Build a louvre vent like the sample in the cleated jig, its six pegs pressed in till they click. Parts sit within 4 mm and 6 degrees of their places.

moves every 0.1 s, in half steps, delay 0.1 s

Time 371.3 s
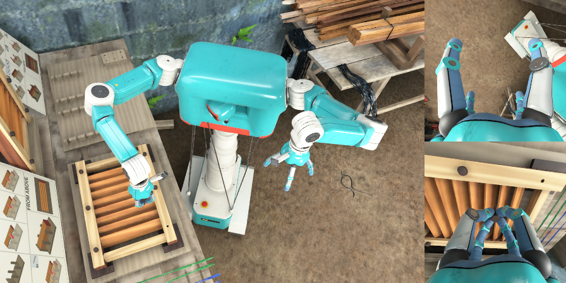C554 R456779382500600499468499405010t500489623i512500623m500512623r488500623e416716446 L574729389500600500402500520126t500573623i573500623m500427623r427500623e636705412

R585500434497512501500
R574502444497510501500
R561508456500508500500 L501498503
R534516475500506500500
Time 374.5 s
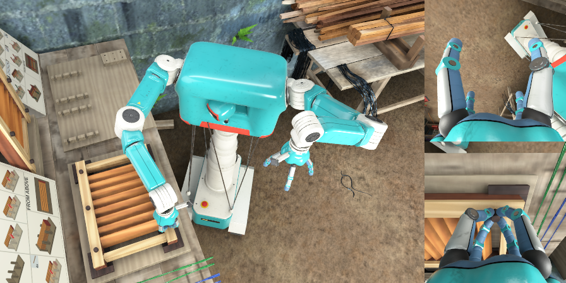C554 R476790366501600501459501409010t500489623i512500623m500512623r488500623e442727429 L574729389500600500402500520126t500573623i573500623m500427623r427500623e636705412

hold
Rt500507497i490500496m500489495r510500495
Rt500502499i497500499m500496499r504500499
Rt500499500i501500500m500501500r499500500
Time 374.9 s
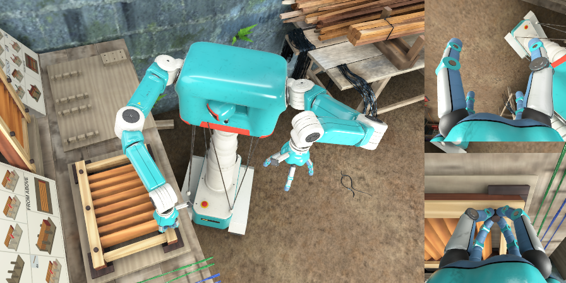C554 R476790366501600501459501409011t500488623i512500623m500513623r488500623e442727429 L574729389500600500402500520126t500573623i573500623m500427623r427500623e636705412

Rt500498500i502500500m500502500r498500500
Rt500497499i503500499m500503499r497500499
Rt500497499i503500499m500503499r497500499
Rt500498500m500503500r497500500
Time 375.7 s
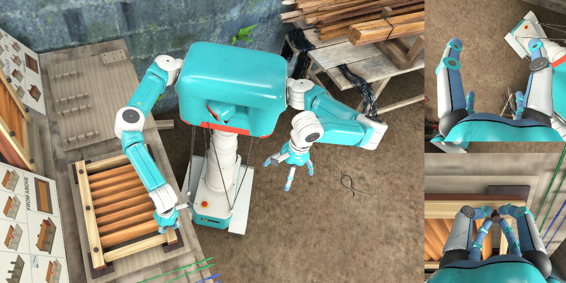C554 R476791366500600501459501409020t500483623i517500623m500517623r483500623e442727429 L574729389500600500402500520126t500573623i573500623m500427623r427500623e636705412

R499470502
R499476502
R500486500
hold
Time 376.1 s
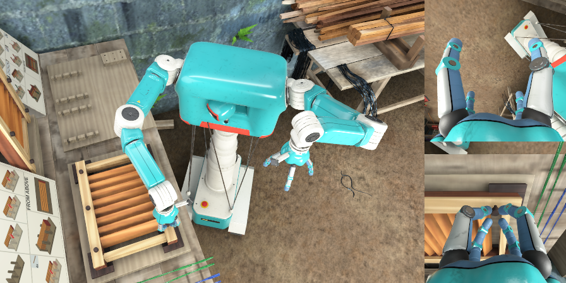C554 R476786366501600501459501409021t500483623i517500623m500517623r483500623e442725429 L574729389500600500402500520126t500573623i573500623m500427623r427500623e636705412

hold
hold
R501494503t500504500i496500500m500495500r505500500
hold
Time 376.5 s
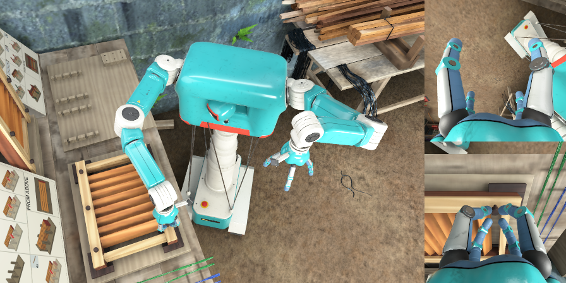C554 R476786366501600501459501409021t500483623i517500623m500517623r483500623e442724429 L574729389500600500402500520126t500573623i573500623m500427623r427500623e636705412

R499494502t500504500i496500500m500495500r506500500
Rt500504500i495500500m500495500r505500500
Rt500501500i499500500m500499499r502500499
R502498501t500503499i494500498m500493497r507500497
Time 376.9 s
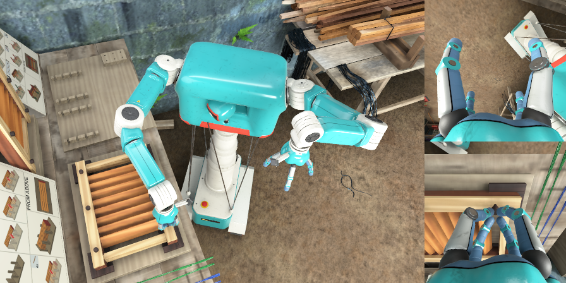C554 R476785366501600501459501409010t500488623i512500623m500511623r489500624e442724429 L574729389500600500402500520126t500573623i573500623m500427623r427500623e636705412

R502504501t500502500i498500500m500498500r501500500
R501508503t500502499i496500498m500496498r504500498
R499512502t500505497i493500496m500493496r508500496e501504498
R499516502t500501500i499500500m500499500r501500500e502506497
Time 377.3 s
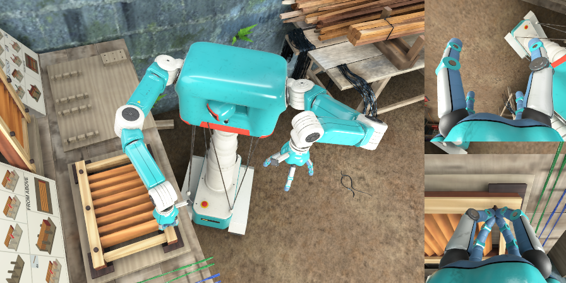C554 R476787366501600501459501409004t500491622i509500622m500508622r492500622e442725429 L574729389500600501402500520126t500573623i573500623m500427623r427500623e636705412

R502518501t500503499i495500498m500495498r505500498e503506499
R501522503t500501500i498500499m500497499r502500499
R499526502t500503499i496500498m500495498r504500498
R501530503t500506497i491500495m500491495r509500495
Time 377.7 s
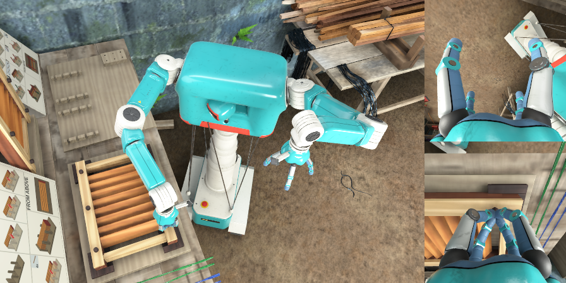C554 R476789366501600500459501409003t500491622i507500621m500508622r494500621e443725429 L575729390500600500402500520126t500573623i573500623m500427623r427500623e636705412

R499524502t500507496i490500494m500489494r510500494
hold
R499500502i491500495
R499486502
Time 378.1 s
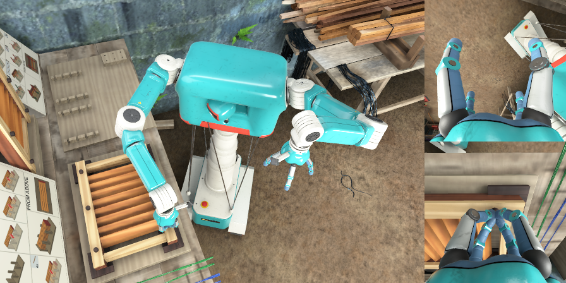C554 R476791366501600500459501409002t500492622i506500621m500507621r494500621e443726429 L575729390500600500402500520126t500573623i573500623m500427623r427500623e636705412

R499484502
R501486503m500490495r509500495
Rr510500495
hold
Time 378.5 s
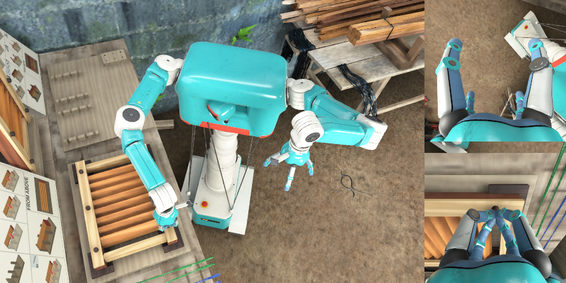C554 R476789366501600501459501409001t500492621i506500621m500507621r494500621e443726429 L574729389500600500402500520126t500573623i573500623m500427623r427500623e636705412

Rm500490494
Rt500498501i503500502m500501501r498500501
R501492503i503500501
R501482503t500487503i513500503m500512503r487500503
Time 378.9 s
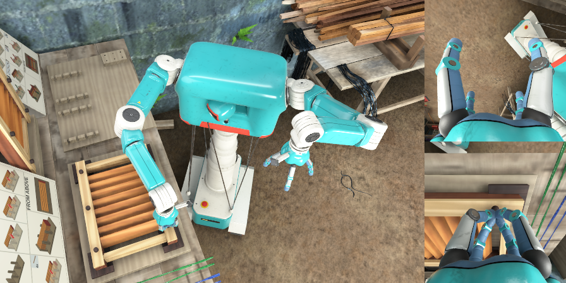C554 R476789366501600501459501409004t500491622i508500622m500508622r493500622e443725429 L574729389500600500402500520126t500573623i573500623m500427623r427500623e636705412

R503470502t500477502i529500502m500529502r471500502
R510456507t500469500i535500500m500536500r464500500
R518444509t500474499i528500499m500529499r471500499
R528442512
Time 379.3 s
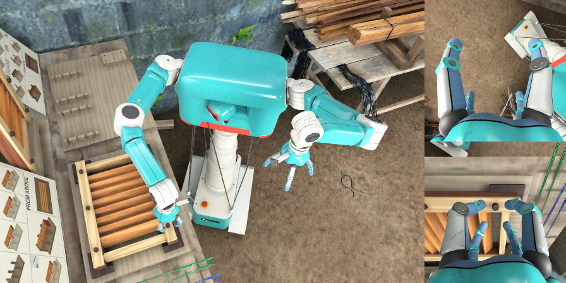C554 R477782366501600501459501409058t500464624i535500624m500535625r465500624e442723430 L574729389500600501402500520126t500573623i573500623m500427623r427500623e636705412

R533446515t500493499
R538448516
R539448517
R539448517
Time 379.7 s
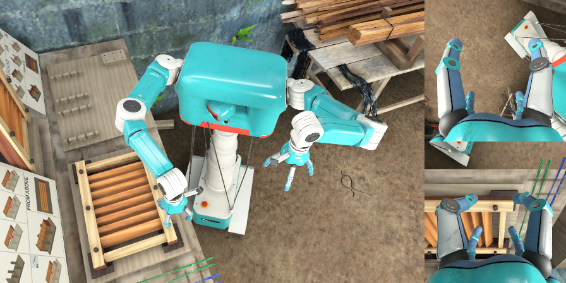C554 R484771369500600501459501409079t500454623i546500623m500547624r454500623e445717430 L574729389500600501402500520126t500573623i573500623m500427623r427500623e636705412

R538450516e521470502
R533458515e521472502
R525466512
R518476509
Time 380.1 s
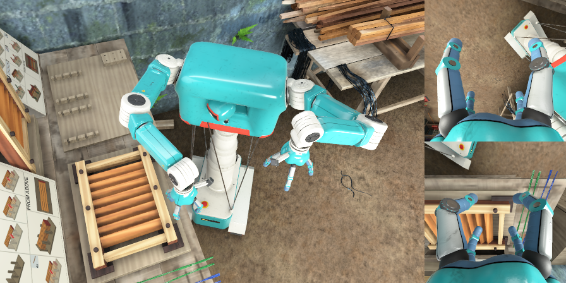C554 R492762372500600501459501409080t500454623i546500623m500547623r454500623e449711430 L574729389500600500402500520126t500573623i573500623m500427623r427500623e636705412

R511484505501500498500
R505490503
hold
hold
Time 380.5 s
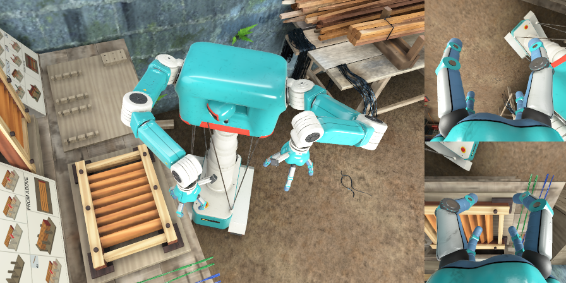C554 R494759373501600501459502409080t500454623i546500623m500547623r454500623e450709430 L574729389500600500402500520126t500573623i573500623m500427623r427500623e636705412

hold
hold
hold
hold
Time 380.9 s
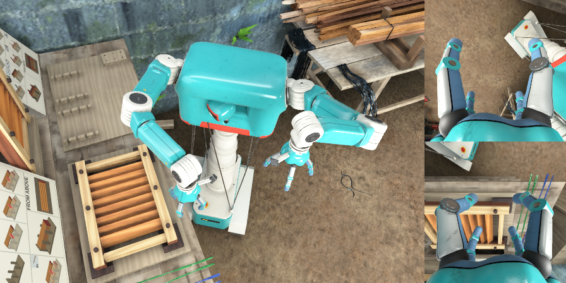C554 R494759373501600501459502409080t500454623i546500623m500547623r454500623e450709430 L574729389500600500402500520126t500573623i573500623m500427623r427500623e636705412

hold
hold
hold
hold
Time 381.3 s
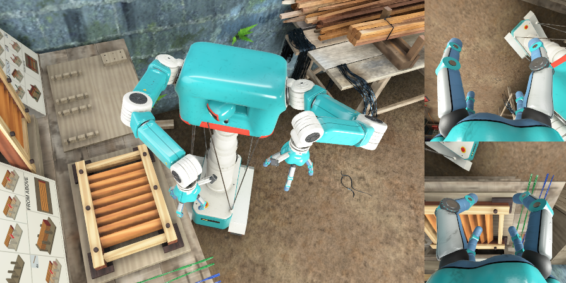C554 R494759373501600501459502409080t500454623i546500623m500547623r454500623e450709430 L574729389500600500402500520126t500573623i573500623m500427623r427500623e636705412

hold
hold
hold
hold
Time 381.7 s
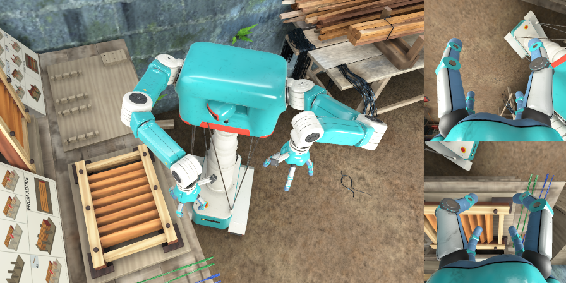C554 R494759373501600501459502409080t500454623i546500623m500547623r454500623e450709430 L574729389500600501402500520126t500573623i573500623m500427623r427500623e636705412

hold
hold
hold
hold
